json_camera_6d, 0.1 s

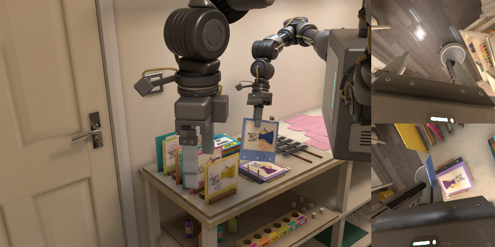R 272 2 1396, -11 99 -2, -31 -1 95, 4. L 24 64 604, 4 93 35, 25 -35 90, 110. Base. Camera 1521, -4 -93 -35
{"right": {"position": [0.272, 0.002, 1.396], "rotation": [-0.945, -0.112, -0.306, -0.307, -0.012, 0.952], "gripper": 0.004}, "left": {"position": [0.024, 0.064, 0.604], "rotation": [-0.966, -0.052, 0.253, 0.254, -0.353, 0.900], "gripper": 0.110}, "base": [0.000, 0.000, 0.000]}

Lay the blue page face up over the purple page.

{"right": {"position": [0.286, 0.005, 1.410], "rotation": [-0.958, -0.213, -0.191, -0.215, 0.097, 0.972], "gripper": 0.000}, "left": {"position": [0.025, 0.064, 0.604], "rotation": [-0.966, -0.052, 0.253, 0.255, -0.352, 0.901], "gripper": 0.110}, "base": [0.000, 0.000, 0.000]}
